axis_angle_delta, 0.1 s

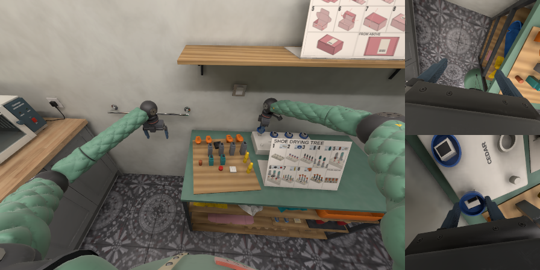R 948 -382 937, -1 0 -100, -97 23 1, 55. L 760 329 1006, 0 0 -100, 6 -100 0, 110. Base. Camera 149 5 1637, 71 5 -70, 6 -100 0

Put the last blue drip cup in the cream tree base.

right position: 0.1 -0.3 -0.8; rotation: -0.66 -0.75 0.05 0.6; gripper: 5.2
left position: 0.0 0.0 0.0
base: 0.0 0.0 0.0
